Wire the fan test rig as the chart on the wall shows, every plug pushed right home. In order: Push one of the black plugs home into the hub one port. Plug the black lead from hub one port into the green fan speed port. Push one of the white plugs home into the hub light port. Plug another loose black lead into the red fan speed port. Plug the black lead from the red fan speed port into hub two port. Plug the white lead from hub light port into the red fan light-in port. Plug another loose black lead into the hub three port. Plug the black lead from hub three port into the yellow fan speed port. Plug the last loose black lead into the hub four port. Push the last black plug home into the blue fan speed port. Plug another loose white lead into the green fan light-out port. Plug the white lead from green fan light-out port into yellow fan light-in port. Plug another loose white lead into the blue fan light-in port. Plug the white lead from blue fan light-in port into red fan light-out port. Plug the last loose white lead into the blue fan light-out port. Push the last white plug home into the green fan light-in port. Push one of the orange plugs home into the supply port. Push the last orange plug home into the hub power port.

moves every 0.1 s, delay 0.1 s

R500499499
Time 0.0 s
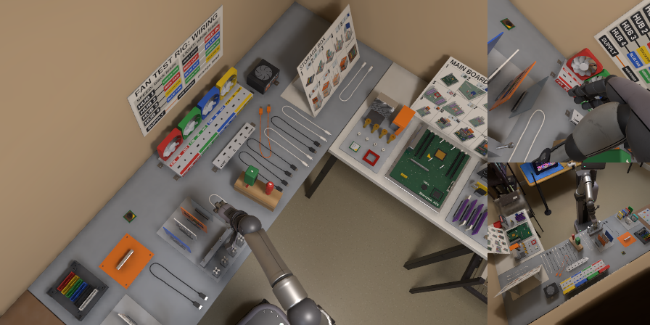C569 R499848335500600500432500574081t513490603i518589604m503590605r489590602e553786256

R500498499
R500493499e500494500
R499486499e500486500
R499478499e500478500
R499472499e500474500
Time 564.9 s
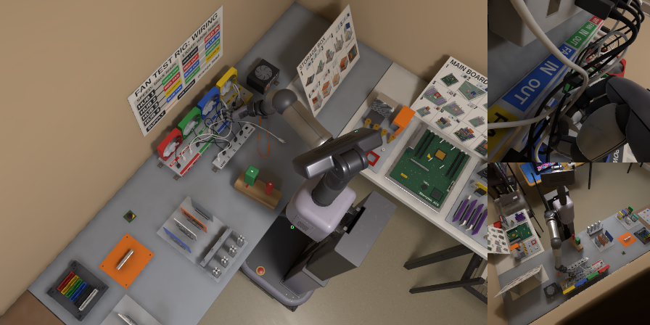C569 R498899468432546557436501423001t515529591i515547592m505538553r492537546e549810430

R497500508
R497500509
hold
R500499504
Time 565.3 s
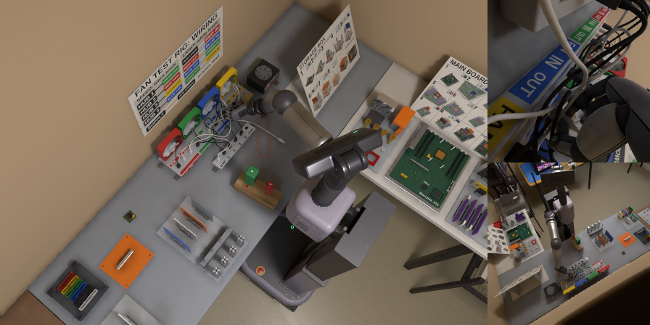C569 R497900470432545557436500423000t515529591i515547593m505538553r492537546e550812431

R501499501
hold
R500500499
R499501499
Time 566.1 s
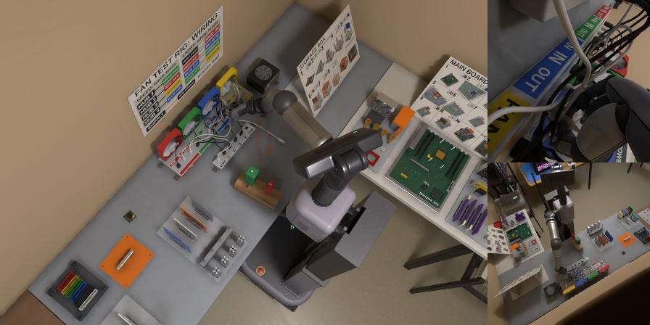C569 R497900472432545557436500423000t515529591i515547593m505538553r492537546e550813431

R500502500
Rt503522484i505478482
R500502499t504525481i506476479
R501502499t505528478i507474475
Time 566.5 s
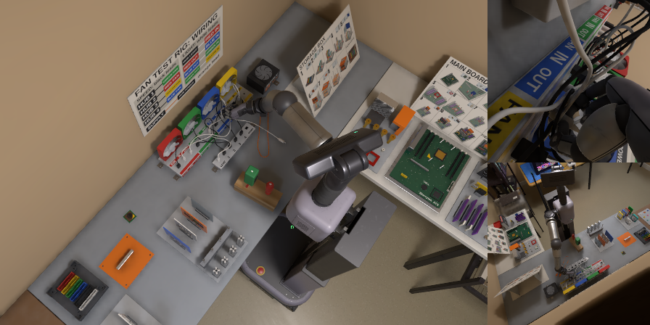C569 R497900472432545557436500423000t515530591i515547593m505538553r492537546e550813431

Rt506530474i508472471
Rt507531470i509471467
Ri509470467
hold
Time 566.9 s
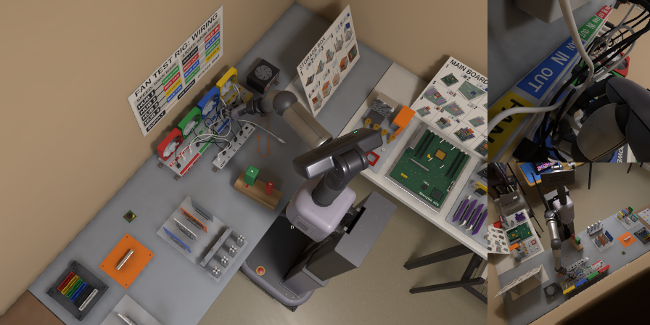C569 R497900472432545558436500423000t514532590i515549593m505538553r492537546e550813431

hold
R501501497
R502501496499500501500
R502502496
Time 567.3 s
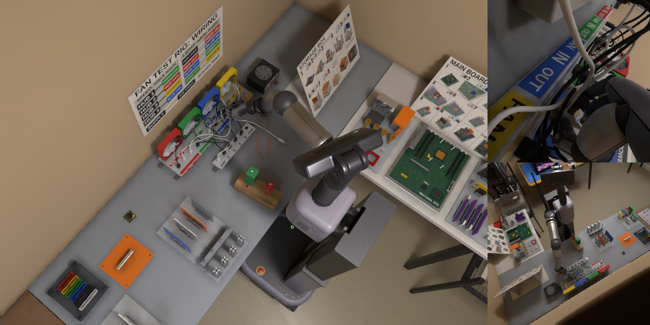C569 R497900472432545558436500423000t514532590i515550592m505538553r492537546e550813431

R502503497
R502504497499500500500
R501506498498500500500
R501507499498500501500
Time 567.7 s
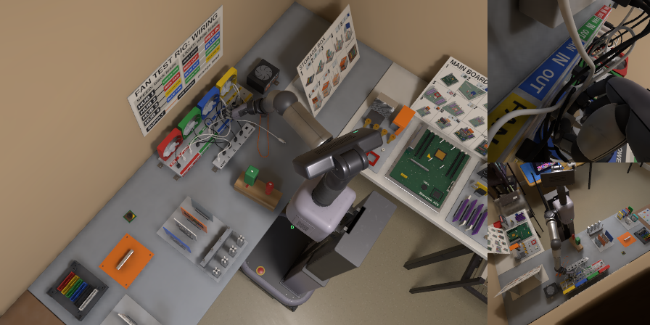C569 R498901472431544557436499424000t514533590i515550593m505538553r492537546e550814431

R501509499498500501500
R501509499
R501509498
R501508498499500499500t508528472
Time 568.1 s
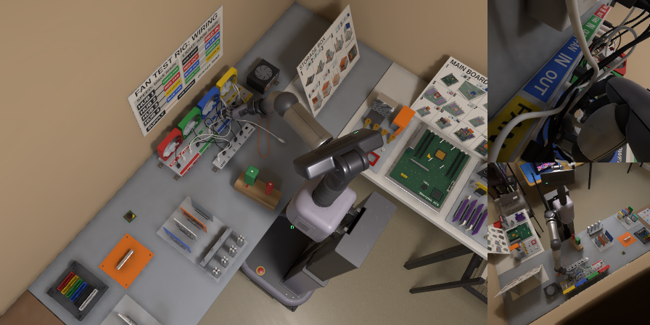C569 R498902472430544557436497424000t513533590i515551592m505538553r492537546e551816432

R501508498
hold
hold
hold
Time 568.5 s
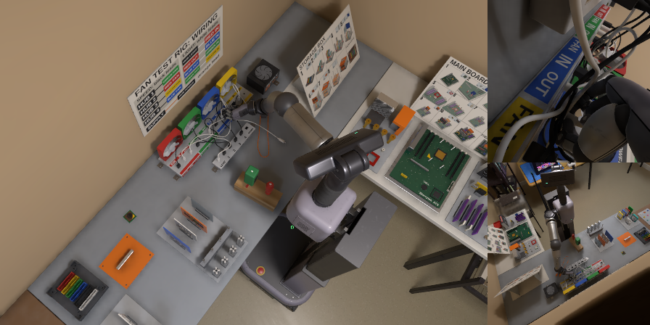C569 R498902472430544557436496424000t512534589i515552593m505538553r492537546e551816432

R500503499t508525477i508468472r500499501
R500500499t505514489i505478486m500499504r500499504
Rt503498499i501495497m500499507r500497506
R500499499499500499500t503491501i500503499m500501507r500499505
R500497499496499494500t503491501m500500505r500499505
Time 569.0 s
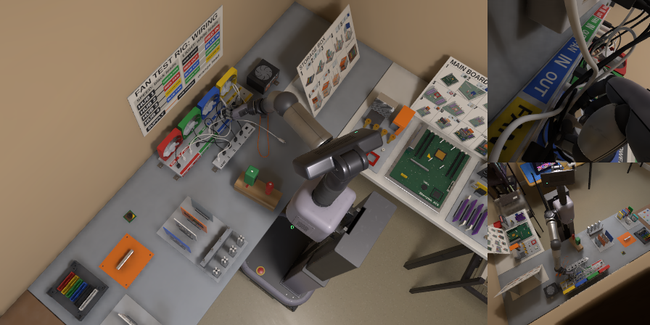C569 R498902472431545556436496424000t513532590i515550592m505537556r492535550e551816432

R499494499492499489500t502491502i499504500m500499503r500500504
R498492499490499485500t502493501i500503500m500499502
R498491500489500483500t501494501i500502500
R499492500489500482500
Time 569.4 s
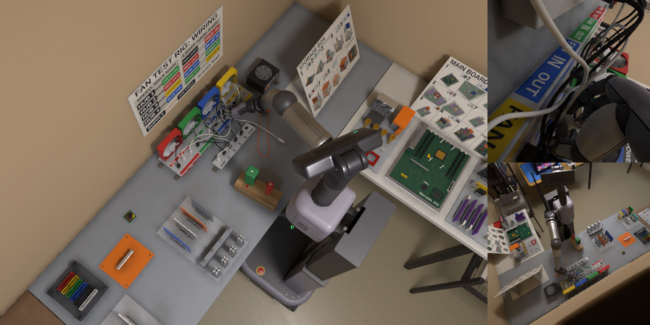C569 R498901471435555552436497423007t515525590i515554591m505536562r492534555e549812431

R499492501489500482500t499501500i500497499
R498492501489500482500t500510497i502490496m500500498r500500498
R498493500489500483500t500515493i502486493m500500497
R498495499492500488500t500512495i502489495r500500497
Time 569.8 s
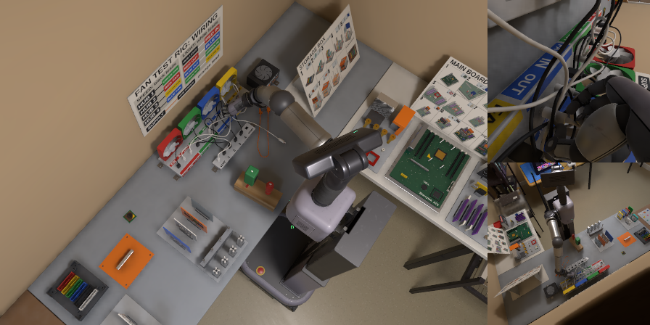C569 R498899472448574543436499424006t516526590i515552590m505536562r492534555e546808428

R499497499496500493500t500505498i501496499m500500497
Rt500499501i500500502m500500497r500500498
Rt499495502i499504503r500500498
Rm500501498r500500498
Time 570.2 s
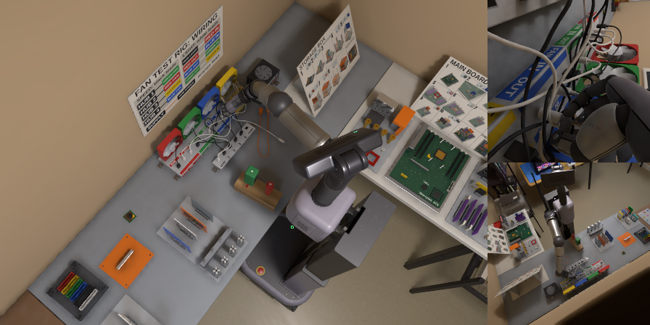C569 R498898472456582537436500424000t516532588i516547589m505536558r492534552e544807426

Rt499495502i498506502m500500505r500499504
Rt500496501i499506501
Rm500500505r500500504
R500499499i500501500m500501503
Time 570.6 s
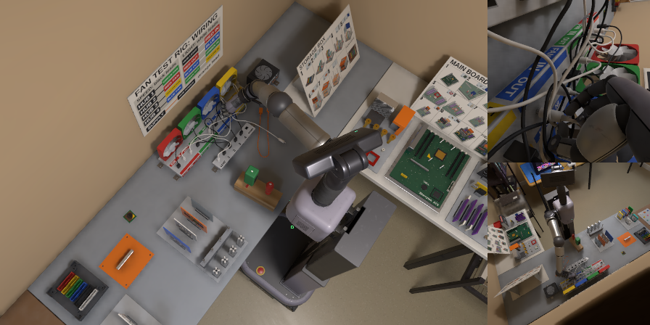C569 R497898472456582537436500423006t515526590i515553592m505536560r492533554e544807426

R499498500t500504500i501495500
hold
Ri501495500
Ri500496500
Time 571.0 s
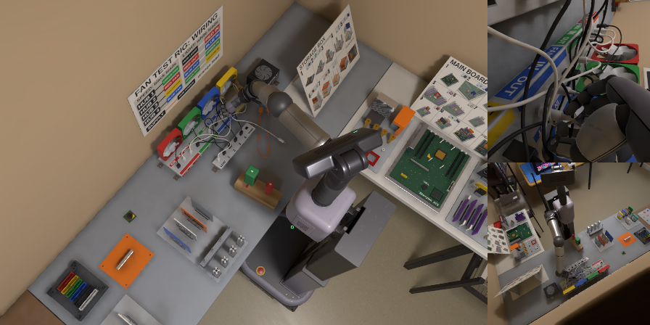C569 R497898472456582537436500423004t515528590i515551592m506537562r492534555e544807426

Ri499500500
Rt500502500
Rt500499500i500498499
Rt500501499i501495498m500500499r500500499
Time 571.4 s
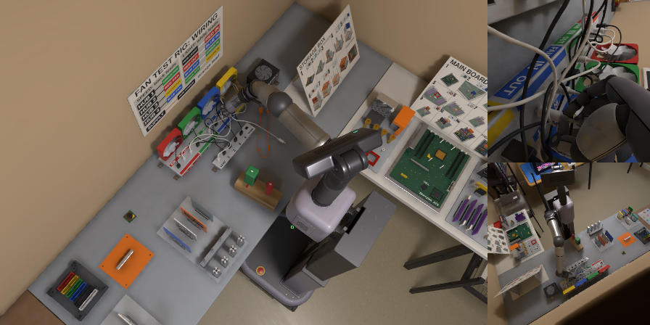C569 R497898472456582537436500423001t515530590i515550592m506537563r492534555e544807426

Rt500502499i501494498m500500497r500500497
hold
Rt500503499i500496499m500500497
Ri501496499m500500497r500500498
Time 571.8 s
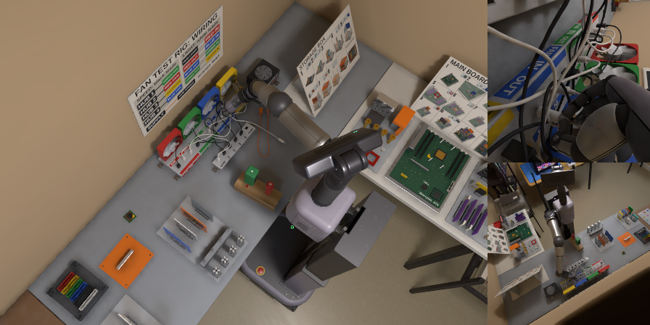C569 R497898472456582537436500423000t515531589i516546591m506537560r492534553e544807426

R500500499t500504498i501495498r500500498
R501503499499500501500t500505498i501494497m500500497r500500498
R501506499t501506497r500500498
R502508499498500502500i501493497m500500498r500500498
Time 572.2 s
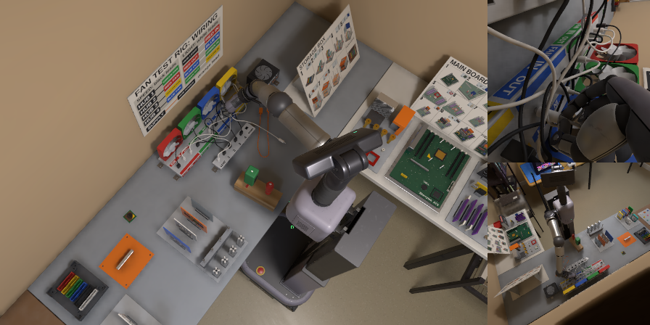C569 R497898472456582537436500423000t515531590i516545591m506537557r492534551e545808426

R502511499498500501500m500500498r500501498
R502513500497500501500t501507497r500501498
R502515500497500501500i501493497m500501498
R502517501
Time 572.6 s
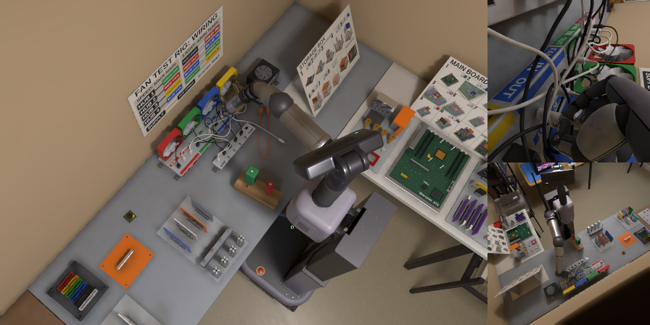C569 R497899471454581535436497423000t514531589i516545590m506537554r492535548e545809427

R502517501498500501500r500501499
hold
hold
hold
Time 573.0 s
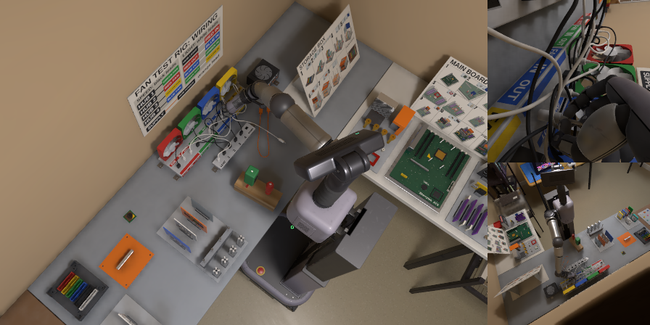C569 R497900471452581534436494423000t514531589i516546590m506538553r492536547e546812428

R500509500502500496500i501493498
R499504500505500495500t501503499i501497499m500499503r500499502
R499498501505500495500t501498501i500503501m500500505r500499504
R499494501t500495502i499506502m499499508r500499504
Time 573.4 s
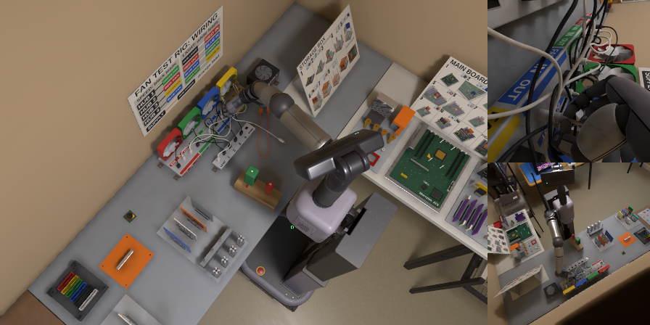C569 R497900471454582535436496423000t514531589i516546590m506538553r492536547e546810427

R499493501i499507502m499499507r500499505
Rm499500506r500499505
R500496498i499502500m500500504
R500498498m500501503
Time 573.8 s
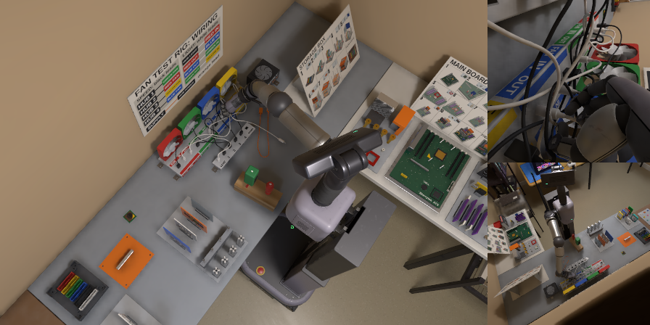C569 R497898472456582537436500423005t514527591i515553592m505536562r492534553e545808426

Ri500499500
hold
hold
R505491495
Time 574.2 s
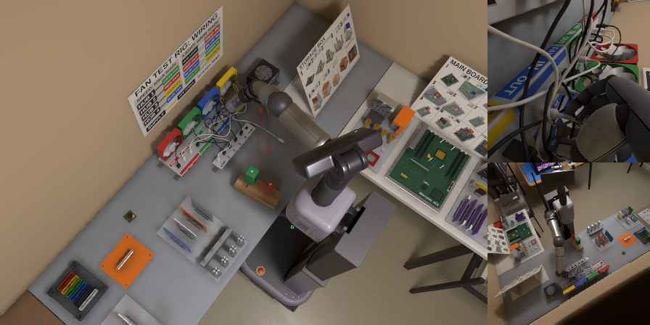C569 R497898472456582537436500423006t514526591i515553592m505537564r492534555e545807426

R511481491499500499500m501500500
R518467487497499496500
R526459484494499492500i500501500m500500498
R534459483489498485500
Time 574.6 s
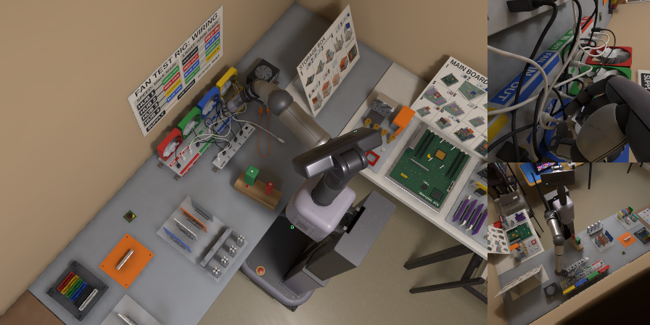C569 R499895470456582536436500423006t514526591i515552592m505537564r492534555e544801425

R540466482484497478500t500499500
R544479483481497473500
R546489483480497471500
R547497483480498471500
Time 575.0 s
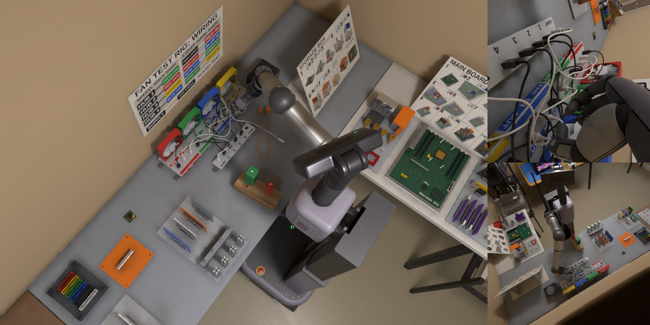C569 R512882463474594521438500421007t514526591i515553592m505537562r492534555e543791420

R547501483480498471500t500499500i499501500
R547504483480497470500
R547507483480497470500
R547515482480497470500i500501500
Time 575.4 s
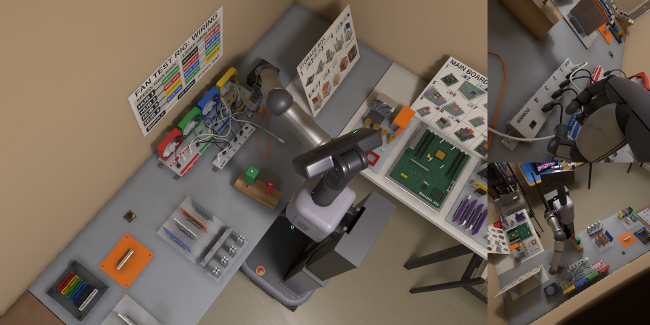C569 R529882456505600496440500420008t514525591i515554592m505537562r492534555e542794420

R546523481481497471500
R541533482484497474500
R534537484487498478500
R525535486490498484500
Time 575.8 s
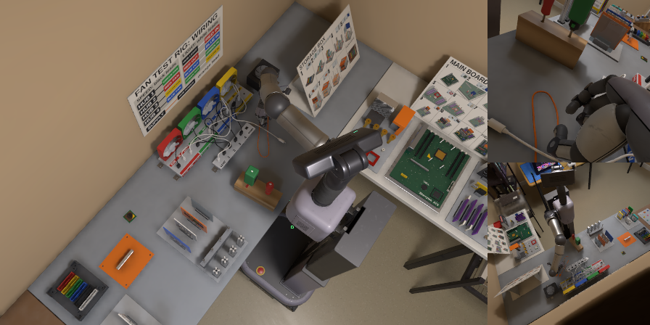C569 R545889449537589475443500418009t514524591i515555592m505537562r492534555e542806423

R518529489493499489500
R511519493496499493500
hold
hold
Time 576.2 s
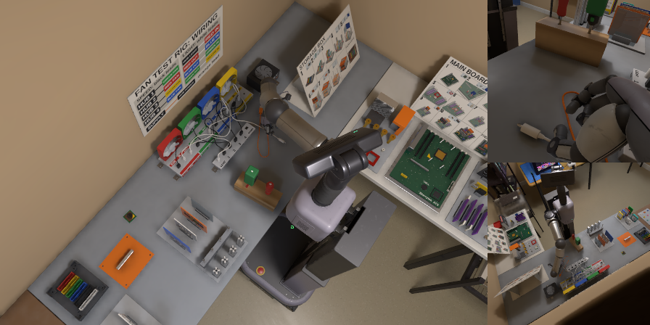C569 R552899445550580466445500417009t514524591i515555592m505537562r492534555e543818425

hold
hold
R504506496
R509513494
R514521490
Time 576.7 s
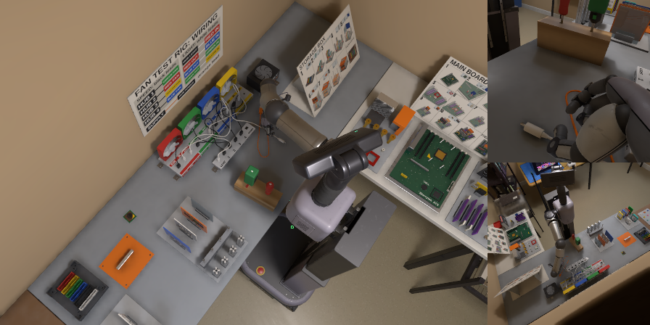C569 R553900445552579466445500416009t514524591i515555592m505537562r492534555e544820425

R517525489
R516525490
R513522491
R508516494
